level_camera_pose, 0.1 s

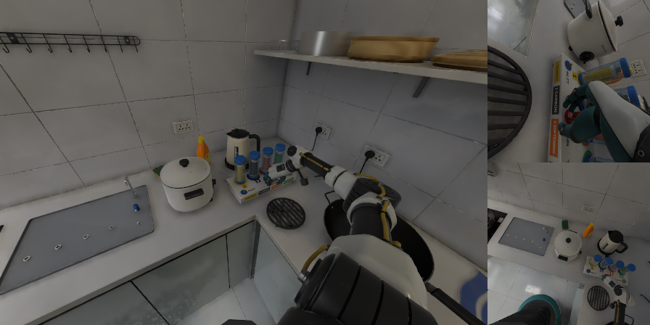R 165 585 645, -1 94 33, -100 0 -2, 28, tips 15 25 124, 24 68 126, 7 69 125, -10 40 66, -21 39 60. Base. Head -45 34. Camera 1465, 1 58 81, 100 -2 0
R541646411499594533400500498028t500500500i500500500m500500500r500500500l500500500 B500500500 E500500

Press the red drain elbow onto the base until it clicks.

Rr500499500
